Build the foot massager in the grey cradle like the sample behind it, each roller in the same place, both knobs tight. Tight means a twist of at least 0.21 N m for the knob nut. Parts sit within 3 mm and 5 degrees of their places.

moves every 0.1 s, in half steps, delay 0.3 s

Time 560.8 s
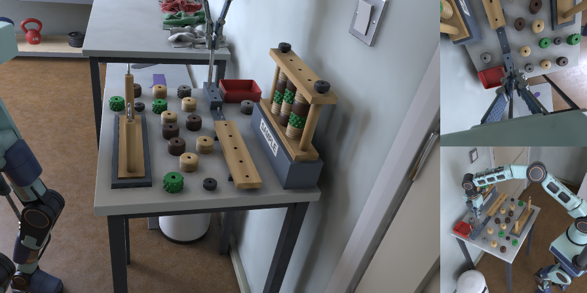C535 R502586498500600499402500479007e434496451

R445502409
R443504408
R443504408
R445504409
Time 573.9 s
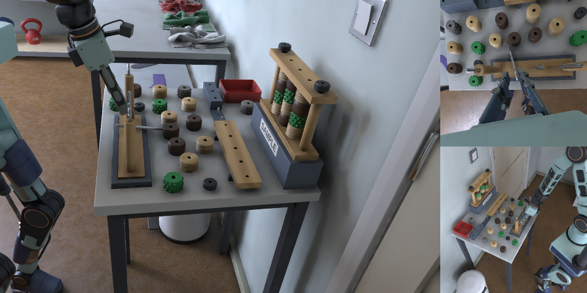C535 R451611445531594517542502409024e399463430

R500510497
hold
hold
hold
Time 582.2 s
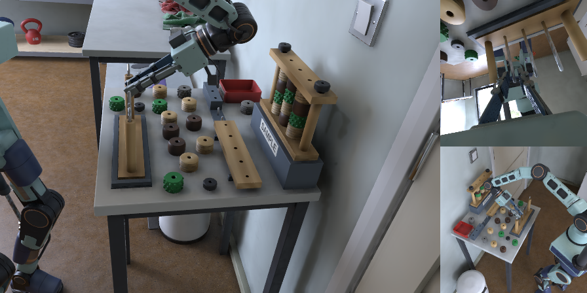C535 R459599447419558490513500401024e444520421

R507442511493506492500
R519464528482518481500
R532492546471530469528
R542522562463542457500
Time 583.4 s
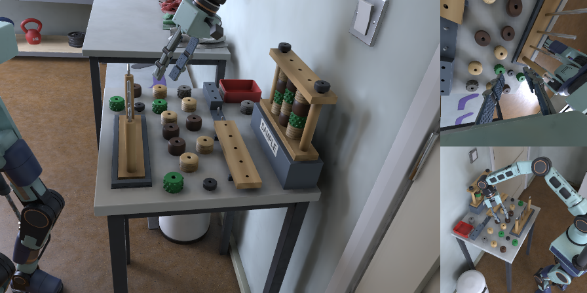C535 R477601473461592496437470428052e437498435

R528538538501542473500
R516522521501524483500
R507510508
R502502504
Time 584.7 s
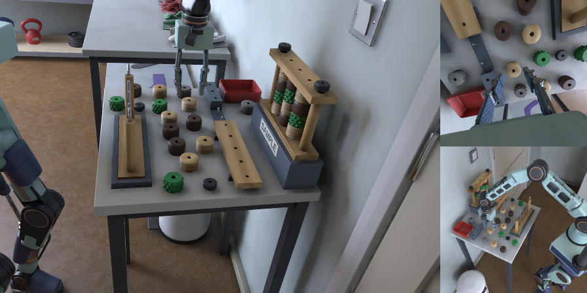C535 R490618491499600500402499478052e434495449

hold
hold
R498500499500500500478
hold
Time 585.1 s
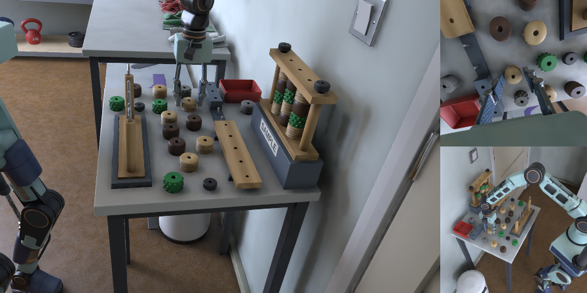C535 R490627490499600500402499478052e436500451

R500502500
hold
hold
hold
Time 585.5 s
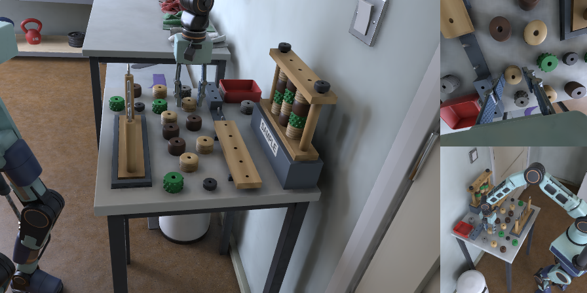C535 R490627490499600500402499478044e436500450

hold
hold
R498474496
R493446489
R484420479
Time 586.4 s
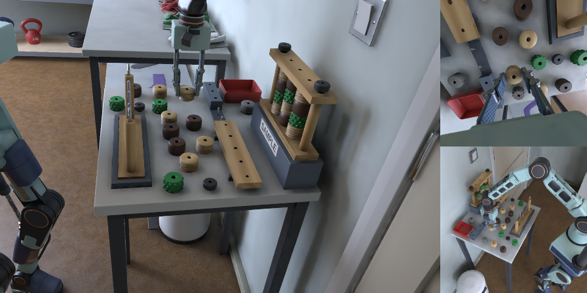C535 R487614487500600500402500478042e432492448

R459422446
R453428441
R449438436
R446454430
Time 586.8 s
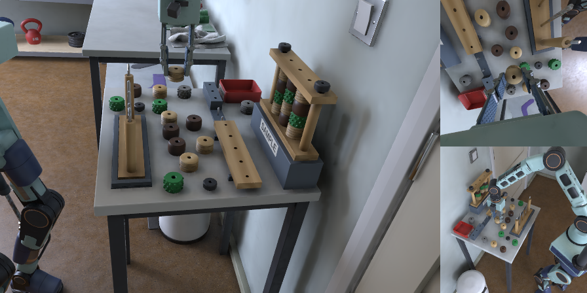C535 R479596477500600500402500478042e420477439

R445470428500502503500
R456484444
R472494462
R487500481
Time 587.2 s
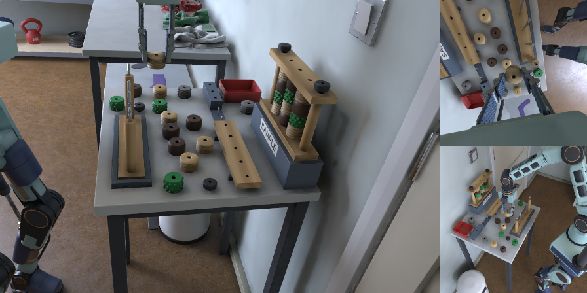C535 R468584462500600501402500478042e404465432

R495502493500500500500
hold
R500500500
hold
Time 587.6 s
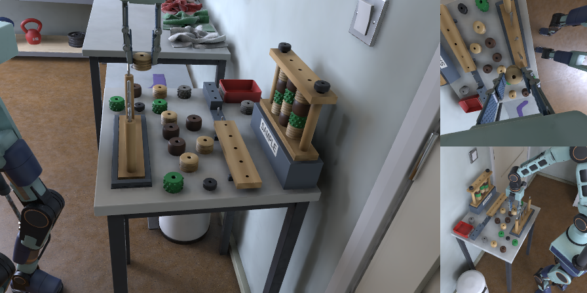C535 R462583455499600501402499479042e396461430

hold
R495500491
R488502483
R480504474
R477506468
R480508471
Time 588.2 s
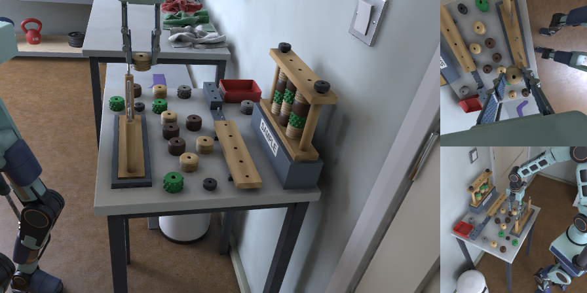C535 R462583455499600501402499479042e395461430

R485512477
R492514488
R497516495
R500520497
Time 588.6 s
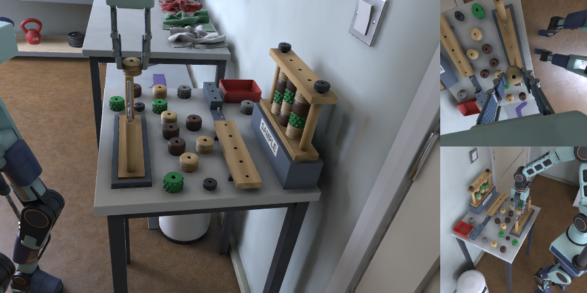C535 R457584449500600501402500479042e392459428

R500526500
R499538502
R499554502
R501572498
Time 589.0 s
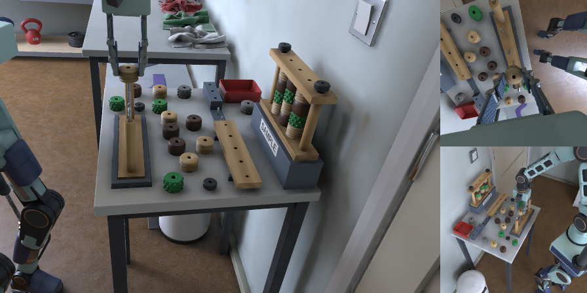C535 R456588447499600501402499479042e393460428

R501588498
R500594500
R499594502498500499500
R500574500
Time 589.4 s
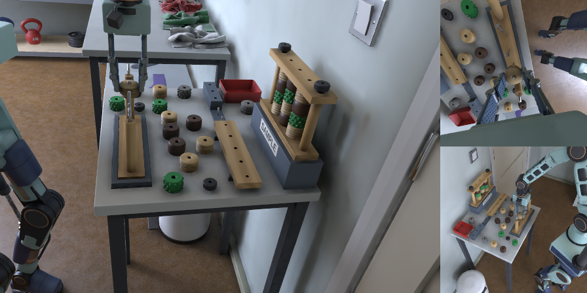C535 R456599447499600501402499479042e401464426

R500550500498500499512
R500524500
R500508500
hold
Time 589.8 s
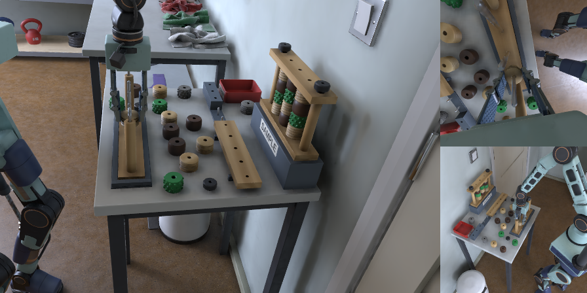C535 R456619447499600501402499479042e415473428

hold
hold
R500474500
R500444500
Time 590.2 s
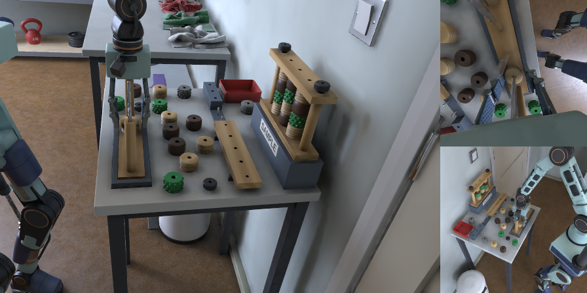C535 R456622447499600500402499479054e418475429

R500420500
R502408501
R504400501502500501500
R506402502
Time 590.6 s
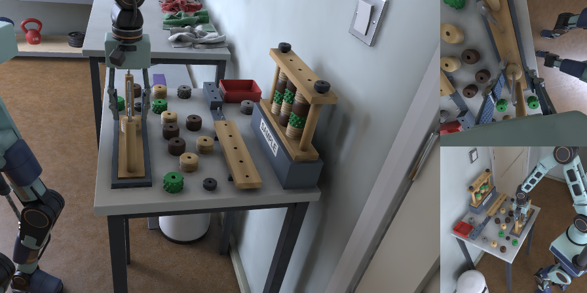C535 R456614447500600500402500479054e413472428

R513412503
R522432505500500500497
R538460507500500500497
R552490512
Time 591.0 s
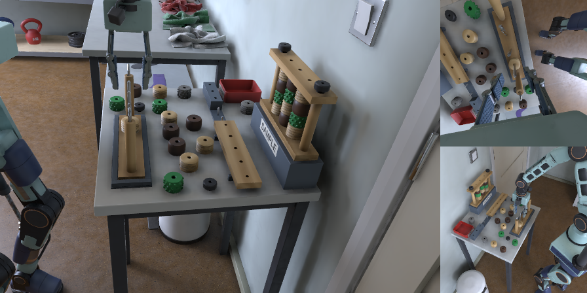C535 R457593447500600501402500479054e399462427

R568524514
R573550515
R566570514
R552582512
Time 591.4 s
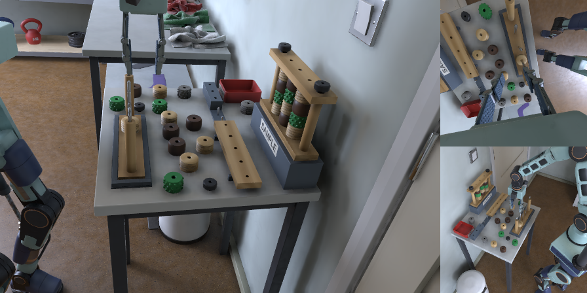C535 R466586449500600500402500479051e398462427

R535592508
R520594504
R507576501
R502552501
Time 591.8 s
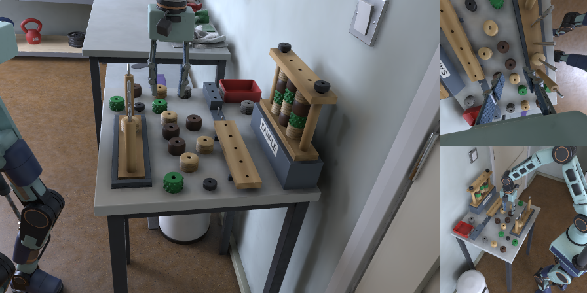C535 R479602452499600500402499479051e416474427

R499528502
R500510500
hold
R500502500
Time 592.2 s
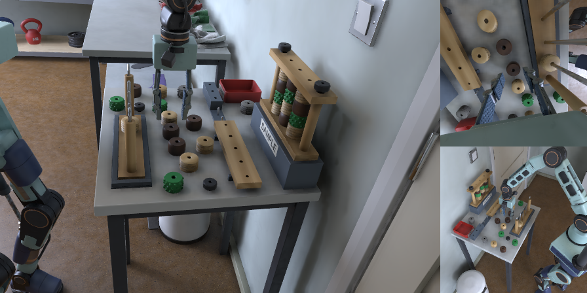C535 R481617452499600501402499479051e425483427

hold
hold
hold
R498518499
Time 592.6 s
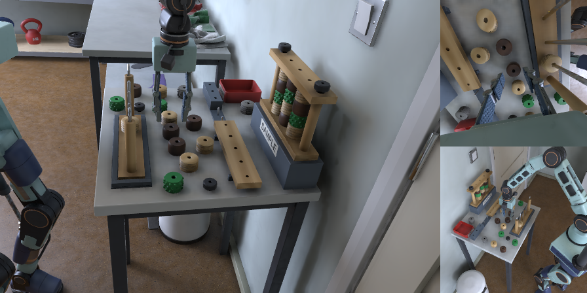C535 R481618452500600501402500479051e426483428

R498538499
R498544499499500502500
R501536498
R500522500
hold
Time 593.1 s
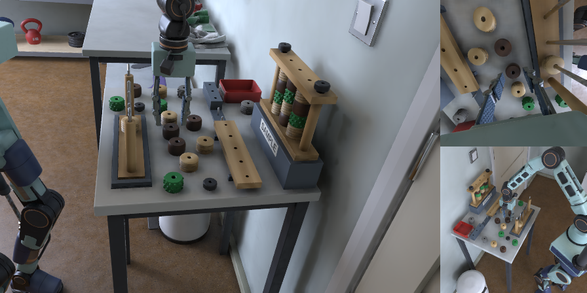C535 R481622452500600501402500479051e428486428

hold
R500498500500500500479
hold
hold
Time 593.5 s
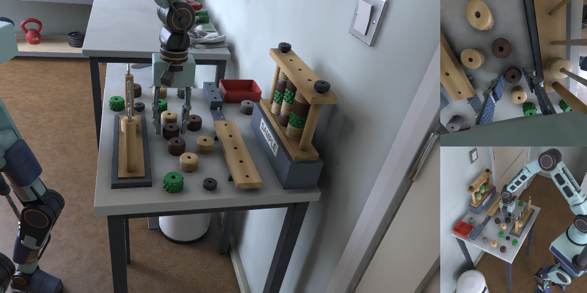C535 R481627452499600500402499479051e430489429

hold
hold
hold
hold
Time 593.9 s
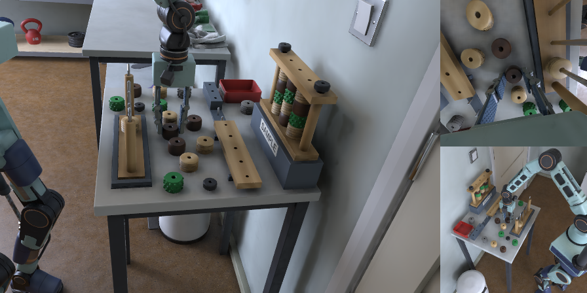C535 R481627452499600500402499479042e430489429

hold
R500470500
R500436500
R495408496
R488398493
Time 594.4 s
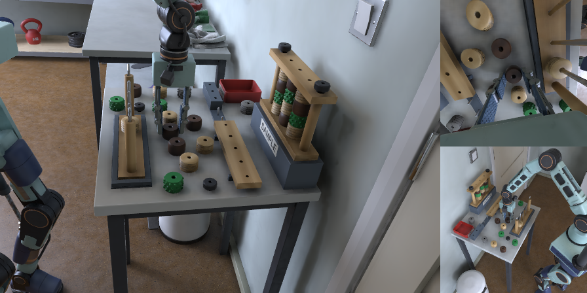C535 R481626452499600500402499479041e430489429

R479392488
R470392483
R456406475502500501500
R445420466
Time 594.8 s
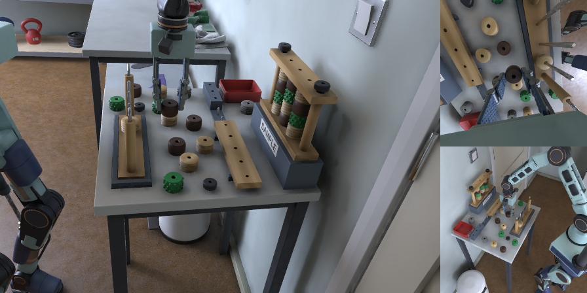C535 R479606451500600500402500479041e421478427

R447440467
R460462476
R479482485
R492494494
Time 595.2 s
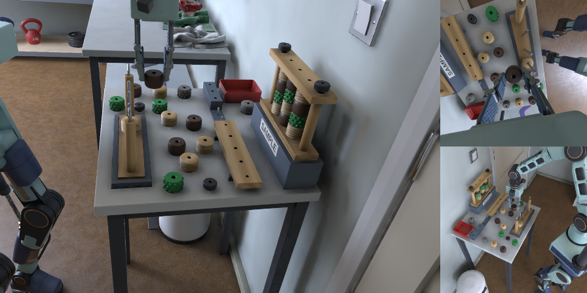C535 R469586445500600501402500479041e403465425

hold
hold
R500500500
hold
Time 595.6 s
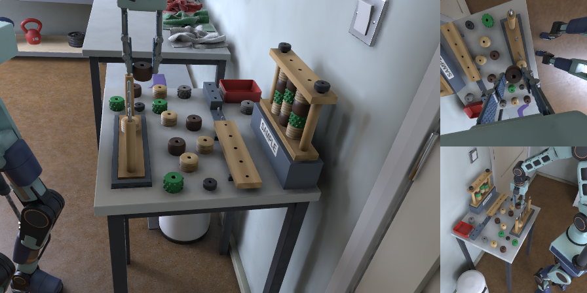C535 R465582442499600501402499479041e396461425

hold
R495502491
R488502483
R482504475
R478506470
R480508471
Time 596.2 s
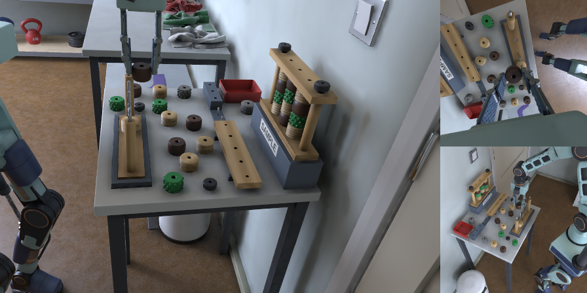C535 R465583441499600501402499479041e395461425

R485510477
R492514488
R497516495
R498522499
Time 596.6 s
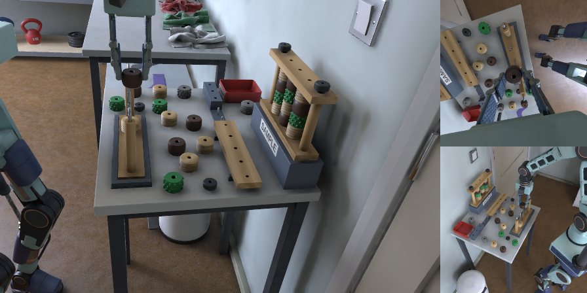C535 R460584435500600501402500479041e392460424

R498528499
R500538500
R499552502
R499572502
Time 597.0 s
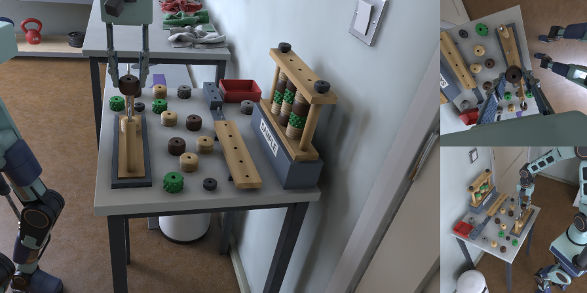C535 R459588434499600501402499479041e393461423

R500590500
R500596500
R500592500
R500574500
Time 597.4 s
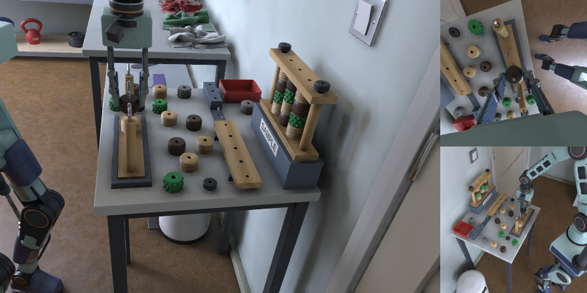C535 R459602434499600501402499479041e401465421

R500550500498500499512
R500526500
hold
hold
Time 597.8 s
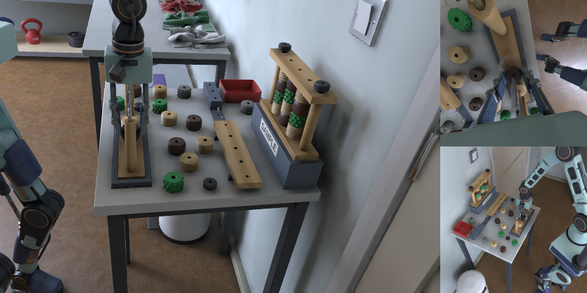C535 R459620434499600501402499479041e414474419

hold
hold
R500472500
R500440500
R501414498
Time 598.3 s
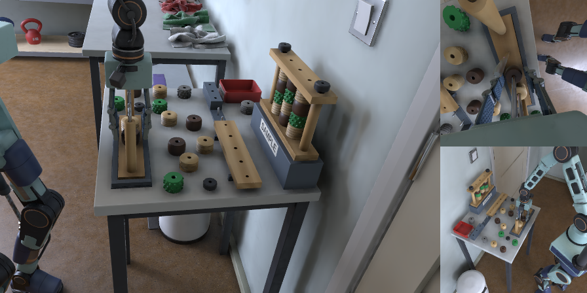C535 R459622434499600500402499479054e417476420

R504402498
R507394498
R511400496
R523420490
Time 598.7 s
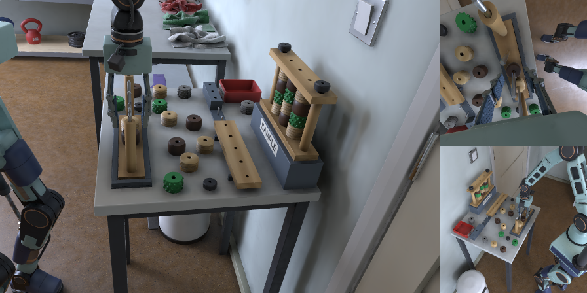C535 R459611434500600500402500478054e409470420

R541444484
R564472478
R581502473
R590526468
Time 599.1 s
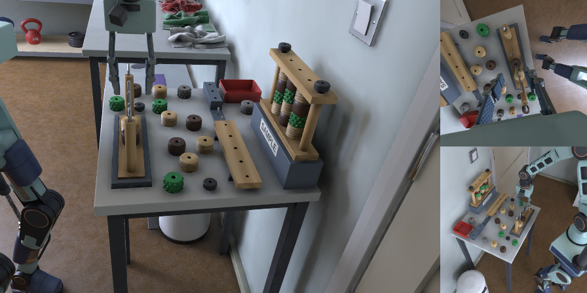C535 R462590433500600500402500479054e396462421

R590542468
R582562471
R569578476
R551592482
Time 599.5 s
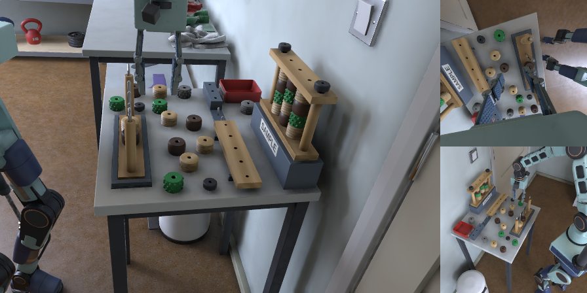C535 R478588427499600501402499479054e407469417

R533594488
R517580495
R506558499
R500530500
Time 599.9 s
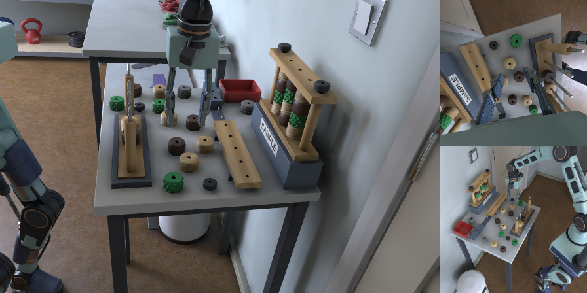C535 R493604422498600501402498479054e422484412

R499514502
hold
hold
R500500500
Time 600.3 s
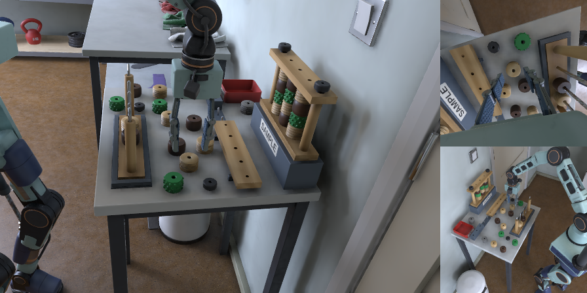C535 R495617421499600500402499479054e428491412

hold
hold
R500518497
R500538497
R500546500
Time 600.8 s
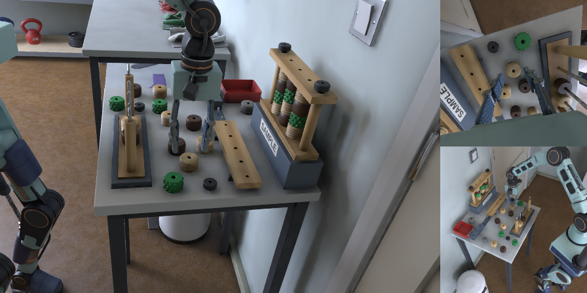C535 R495618421499600500402499479054e428491412

R500538500
R498520499
hold
R500500500
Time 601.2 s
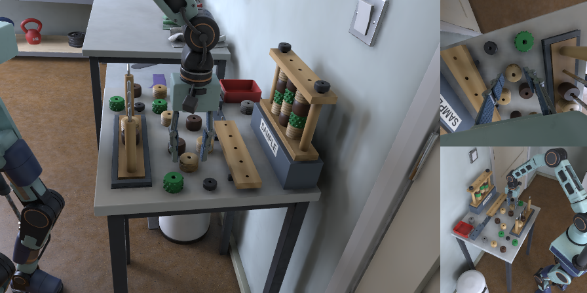C535 R495625421499600500402499479054e431495411

R500500500500500500476
hold
R500500500
hold
hold
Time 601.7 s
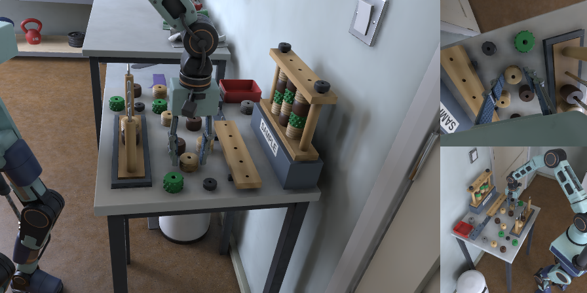C535 R495627421499600500402499479052e432497411

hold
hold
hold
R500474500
